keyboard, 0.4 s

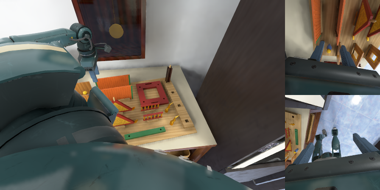R 375 174 29, 0 100 0, 66 0 -75, 110. L -227 437 508, 1 100 0, 7 0 -100, 46. Base. Head 49 49. Camera 630, 0 75 66, 100 0 0

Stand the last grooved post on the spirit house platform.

B 33 -19 -11.2
